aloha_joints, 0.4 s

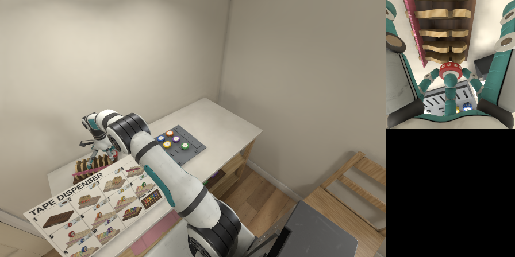R joints -8 57 61 1 61 85, 751 104 867, 1 2 -100, 21 -98 -2, 99, tips 0 -119 127, 112 -37 129, 19 27 148, 12 -17 93, -32 -9 148. Torso joints 647. Base. Camera 5 131 1599, 54 -50 -68, -67 -74 0
[-0.142, 0.993, 1.062, 0.022, 1.070, 1.491, 0.62, 0.000, -0.119, 0.127, 0.112, -0.037, 0.129, 0.019, 0.027, 0.148, 0.012, -0.017, 0.093, -0.032, -0.009, 0.148, 0.647, 0.000, 0.000, 0.000]

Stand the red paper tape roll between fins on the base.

[-0.147, 1.023, 1.049, 0.022, 1.053, 1.495, 0.53, 0.000, -0.118, 0.127, 0.112, -0.036, 0.129, 0.012, 0.021, 0.145, 0.012, -0.017, 0.093, -0.024, -0.003, 0.145, 0.647, 0.000, 0.000, 0.000]
